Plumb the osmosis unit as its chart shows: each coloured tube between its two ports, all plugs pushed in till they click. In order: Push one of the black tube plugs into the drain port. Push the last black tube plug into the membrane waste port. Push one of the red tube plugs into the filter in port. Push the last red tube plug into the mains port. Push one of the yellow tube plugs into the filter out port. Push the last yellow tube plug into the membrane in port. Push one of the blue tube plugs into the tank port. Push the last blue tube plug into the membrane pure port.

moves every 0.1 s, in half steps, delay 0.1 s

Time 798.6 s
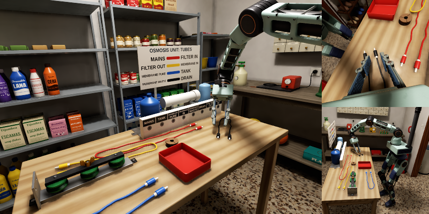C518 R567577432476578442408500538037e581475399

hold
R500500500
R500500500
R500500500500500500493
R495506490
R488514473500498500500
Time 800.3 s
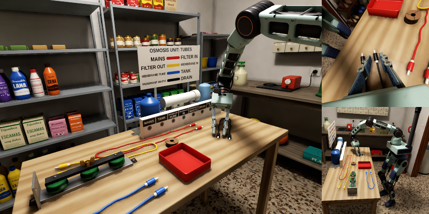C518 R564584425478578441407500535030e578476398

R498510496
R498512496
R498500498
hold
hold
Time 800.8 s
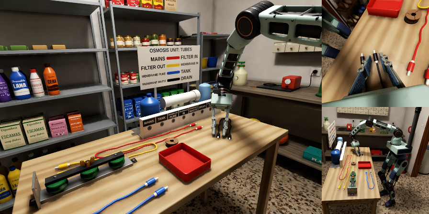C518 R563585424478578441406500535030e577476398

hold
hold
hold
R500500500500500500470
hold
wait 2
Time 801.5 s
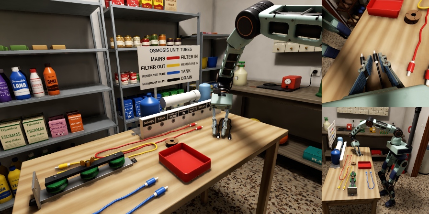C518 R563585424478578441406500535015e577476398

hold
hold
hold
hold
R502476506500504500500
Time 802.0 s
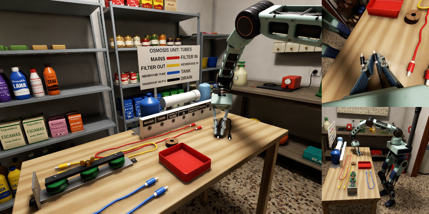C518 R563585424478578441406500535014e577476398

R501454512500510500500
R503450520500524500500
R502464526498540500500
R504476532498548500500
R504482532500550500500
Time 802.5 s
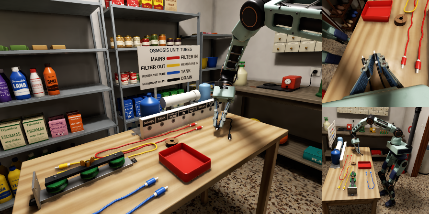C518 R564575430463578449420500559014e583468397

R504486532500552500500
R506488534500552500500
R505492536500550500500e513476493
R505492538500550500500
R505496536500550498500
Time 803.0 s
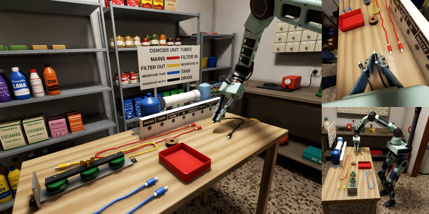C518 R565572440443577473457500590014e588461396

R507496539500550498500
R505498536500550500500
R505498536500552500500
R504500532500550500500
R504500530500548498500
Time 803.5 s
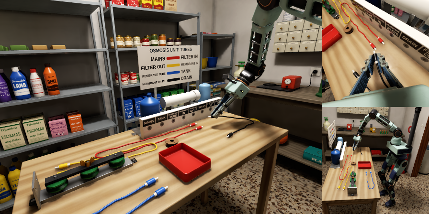C518 R566571449437577499499500600014e590454393

R504504530500550498500e485478479
R502504528502550500500e483478479
R502506524502552500500
R502504522500550498500
R501506518500550498500
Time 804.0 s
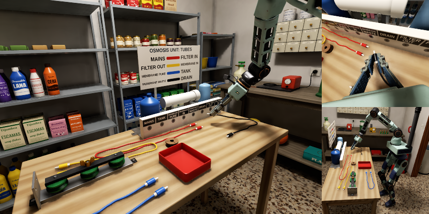C518 R567572457443577529546500589014e587448387

R499508516500550500500
R499510514500548500500
R497508514500542498500
R497506512500532498500
R495506512500522500500
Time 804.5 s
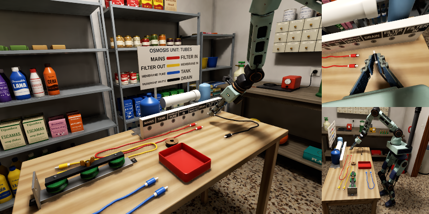C518 R567574461461577550578500562014e580446382

R495506512500510500500
R493504512500504500500
R493500510
R493500508
R498500506
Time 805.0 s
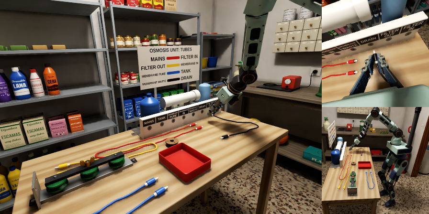C518 R565575464464577553583500556014e578447383

R500500502
hold
hold
R487496511502500500500
R477494520504498502500
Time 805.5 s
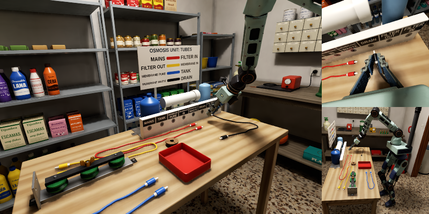C518 R564575465464577553583500556014e578448383

R478496521
R487498517
R489498515
R489498513
hold
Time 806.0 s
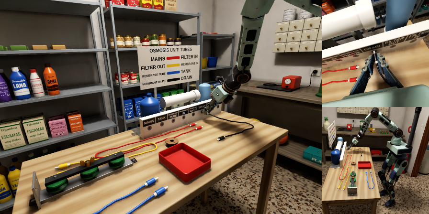C518 R560574469463576553582500557014e578449384

R495498510
hold
hold
R493498514504502502500
R491498515
R493498514
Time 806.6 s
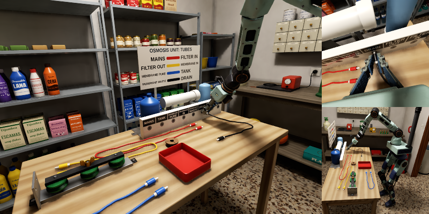C518 R559574470463576554583500556014e578449384

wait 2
R493498514
R489496517504500502500
R484496523
R480494527506500504500
R476494530508500505500
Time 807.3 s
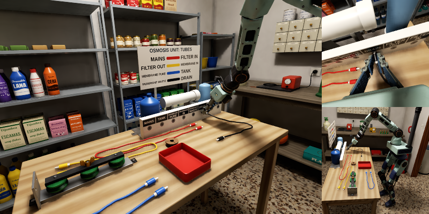C518 R559574470463576553582500557014e578450384

R474494532
R474494532508500507500
R478496529508500507500
hold
R478494527
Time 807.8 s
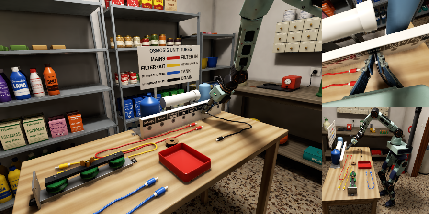C518 R558574471463576554582500557014e577450384

R480496525
R489496515502500502500
R498498506498500498500
R500500500498500500500
R502500496
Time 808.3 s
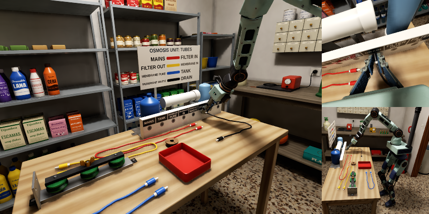C518 R558574471464577553582500557014e578449384

R504500496500500500500
hold
hold
R504500494500500500518
R505498492
R505496492
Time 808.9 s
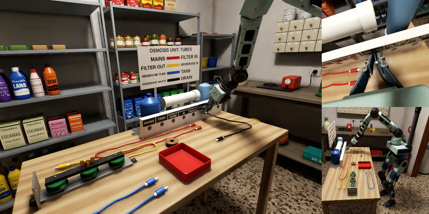C518 R559574470464577553582500557020e578449384

R502492494
R509484485
R514472473500494500500
R515470459500478500500e521470485
R513474451502462502500
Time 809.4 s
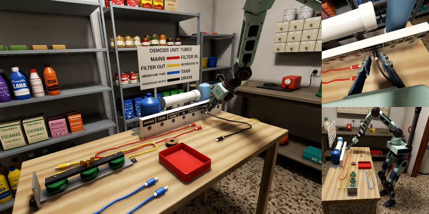C518 R562568464460577551578500562032e581443380

R512484447504452504500
R510492445502450504500
R506498442502450506500
R504502438502450506500
R505506436502450506500
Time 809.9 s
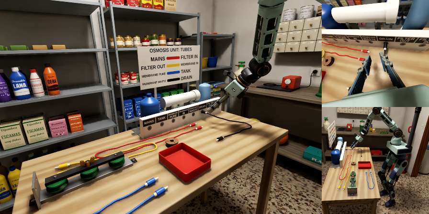C518 R564566448439573530543500590032e590442383

R503508436502448506504
R503512436500448506500
R502514438500450506500
R502516442500450506500
R502518444500450504500
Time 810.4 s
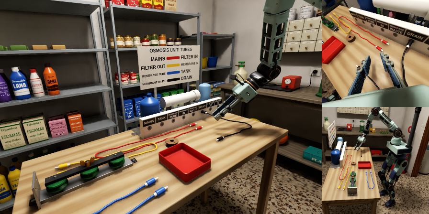C518 R565569433429570502502499600036e594448390

R504518450498450504500
R503520454498450506500e490542525
R503522462498454506500
R500524470498462504500
R502526478498474502500
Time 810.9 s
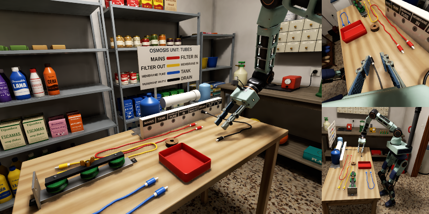C518 R566574420433567469458500591036e592458396

R501528484500484502500
R501524492500492502500
R500516498
R500510500
hold
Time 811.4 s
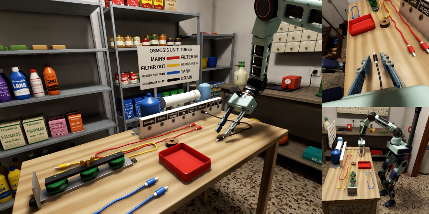C518 R566580417436566461448500586036e592464398

R500500500
hold
R500500500500500500493
R498506496500498500500
R497514492500496500500
R495516492500496500500
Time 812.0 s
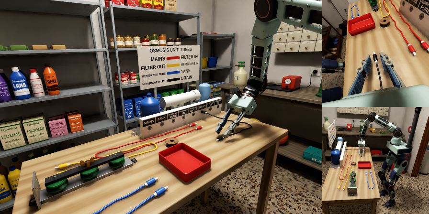C518 R566582417436566460447500585029e592464399

R494516496
R496512498
R498510498500500500494
hold
R498504500500500500471
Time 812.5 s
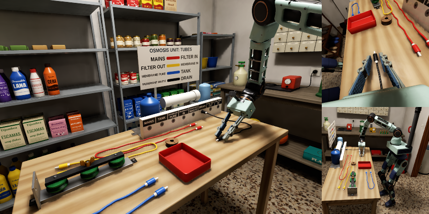C518 R565585416437566460446500584027e591467399

R500502500
R502500500
hold
hold
hold
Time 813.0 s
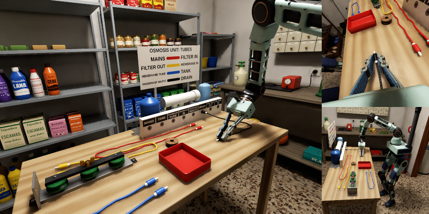C518 R565585416437566460446500584014e591467400

R498476506
R495454512500506500500
R490450523500522500500
R488456533500540500500
R487468539500548500500e506460478
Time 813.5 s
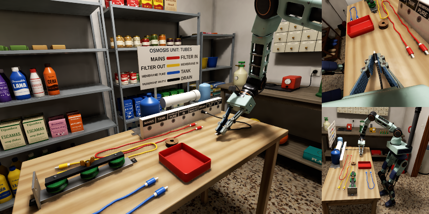C518 R563577420433566467456500590014e593458396

R485478543500548500500
R483484547500550500500
R483488549500550500500
R483492547500550500500
R483494547500550500500
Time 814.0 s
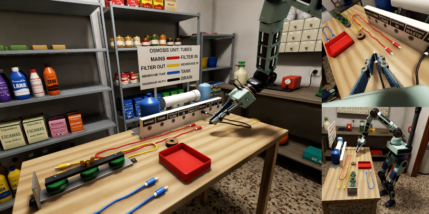C518 R559571432425566501502500600014e593450391

R485496545500550500500
R485498543502548498500
R485502539500550498500
R487504535500550500500
R488508529500550500500
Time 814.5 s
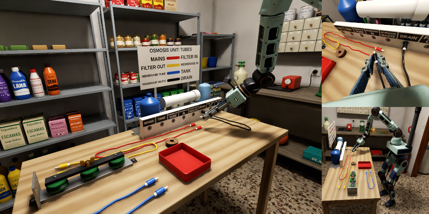C518 R555571444433566535547500588014e589445386

R492510528500548498500
R492510522502546498500
R493508518502540500500
R493510514500530500500
R493508514500520498500
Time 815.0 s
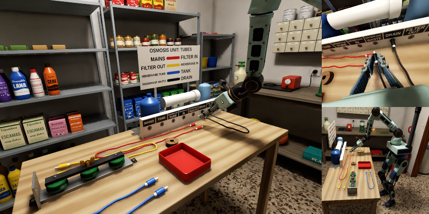C518 R552573450452565559578500563014e578446381

R493506514500512498500
R491502513
R495502512
R495500508
hold
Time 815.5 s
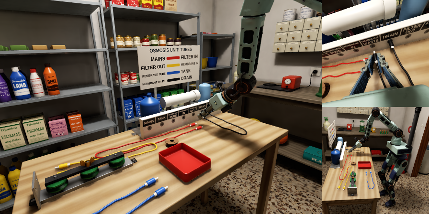C518 R550575453457566562582500557014e575447380

hold
hold
R489496513
R480494525
R482496523
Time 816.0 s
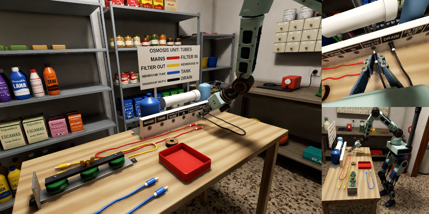C518 R548574456457566562582500557014e575447380

R487498517
R491500515502500502500
R491498513
R491496511
hold
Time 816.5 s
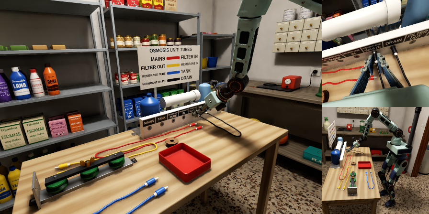C518 R546574459458566562582500557014e575448381

hold
R491496513504500502500
R489496515
hold
hold
hold
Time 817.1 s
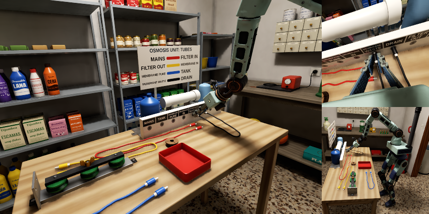C518 R545574459458566562583500556014e574448381

R489494513
R487494517506500504500
R482494525
R476492530508500505500
R474490534510500507500
R471490538
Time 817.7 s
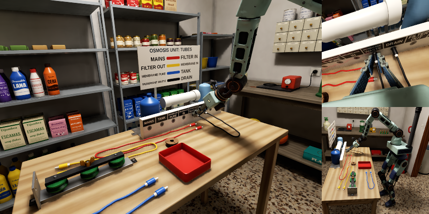C518 R545574460458565563583500556014e574449381

hold
hold
hold
R487494517504500502500
R496498506500500500500
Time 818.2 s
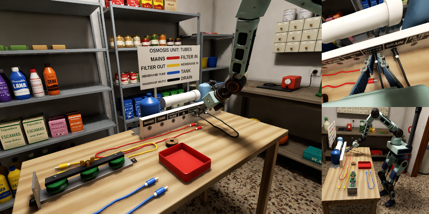C518 R545574461458566562583500556014e574449381

R500500500500500500500
R502500496
hold
hold
R504498496500500500517
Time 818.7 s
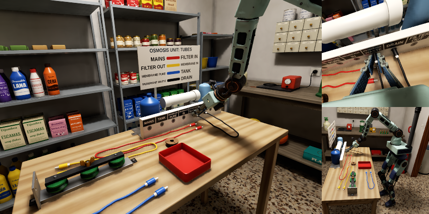C518 R545574461458566562583500556014e574449381

R504496494
R504494494
R502492496
R503480490
R505470482500502500500
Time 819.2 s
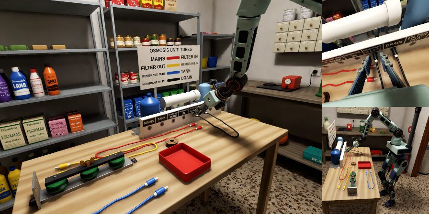C518 R546572459458566562583500556031e575446379

R503474484500510500500
R499488488500518500500e449494456
R499498490500524498500e403516431
R499496492500526498500e370540405
R498492494502528498500e362562384
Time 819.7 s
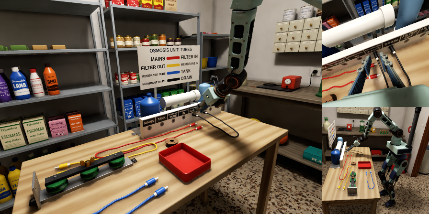C518 R546568455468566568591500542031e557447364

R496492496504530498500e376574379
R492492495504534498500e398578383
R488494495504542500500e422574390
R486498493506548500500e443564404
R485502491506550498500e461550423
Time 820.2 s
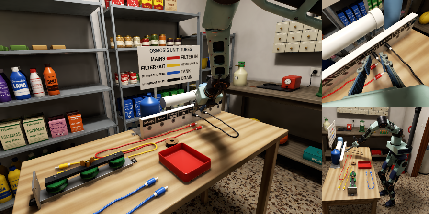C518 R543567453493565576600501508031e533465336

R485504489504548498505
R483508489502548498500
R481510487502548498500
R483510487502548498500e500510524
R483512487502546498500e503510542
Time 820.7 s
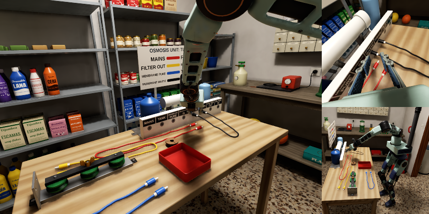C518 R538569450528563572593500464036e530471332

R477516486502536498500e501518540
R471526484500524498500e500522532
R475530486500512500500e500518524
R487528491e501512518
R494522496e501506512
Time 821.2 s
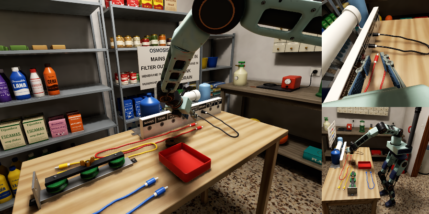C518 R532575447542562566584500446036e530476340

R498514498e501502510
hold
hold
R502502502
R507514511e503506514
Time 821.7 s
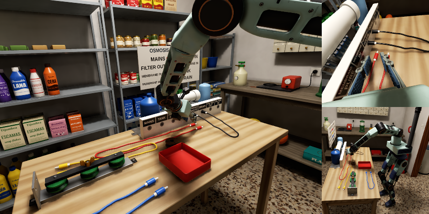C518 R532577447542563566584500446036e530476342

R513526517e506510528
R511528517500498500500e506510528
R507524513e503512518
R504518506e503508514
R502512504e503504512
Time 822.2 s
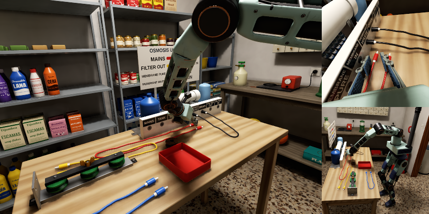C518 R534583450542562566585500447036e532479348

R500506502
R500502500
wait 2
R500500500
R500504500
R502508502
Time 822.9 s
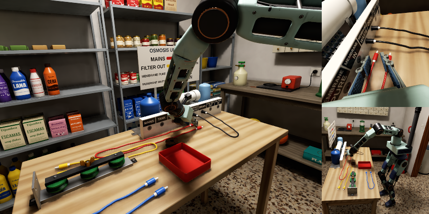C518 R534584450541562566585500447036e532480349

R502512504e503504510
R500500500e500500500
R502500500
hold
hold
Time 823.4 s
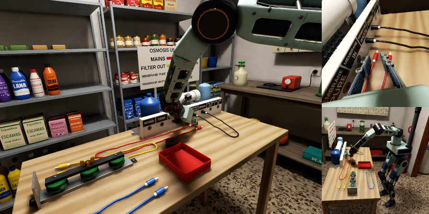C518 R534585451541562566585500447036e532480349

hold
hold
R500500504500500500463
R498500504e505496512
hold
hold
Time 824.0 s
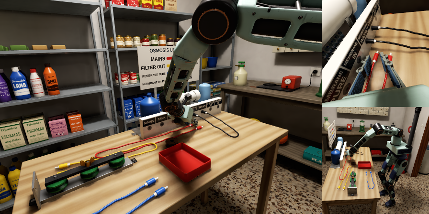C518 R534585451541563566585500447023e532479350

hold
hold
hold
hold
hold
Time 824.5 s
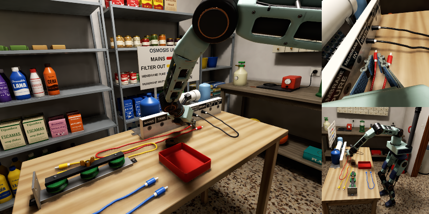C518 R534585451541562566585500447014e532479350

Re505494510
Re516484529
Re525476542
Re531476550
Re534478553
